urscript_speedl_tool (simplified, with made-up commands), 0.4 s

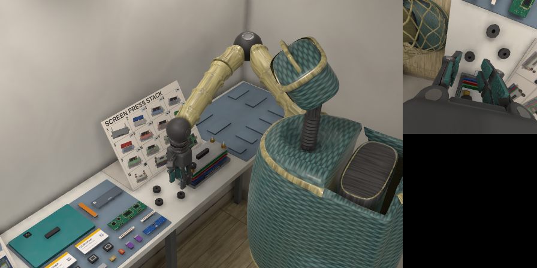R -68 1215 1361, 1 100 0, -76 1 65, 44. Base. Camera 1306, 1 59 81, 100 -1 0

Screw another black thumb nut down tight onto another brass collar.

speedl(in_tool([-0.001, 0.000, 0.094, 0.00, 0.00, 0.00]), a=5)
rq_move(155)
set_base([0.000, 0.000, 0.000])
